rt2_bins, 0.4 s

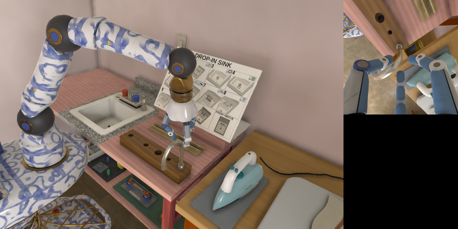R 313 -436 905, 15 0 -99, 44 -90 6, 34, tips 0 -25 146, 22 12 146, -22 12 147. Base. Camera -183 -779 1340, 68 53 -51, 65 -76 6

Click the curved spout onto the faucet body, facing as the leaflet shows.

0 131 129 107 128 127 135 194 128 128 128 128 128 128 128 128 128 128 128 128
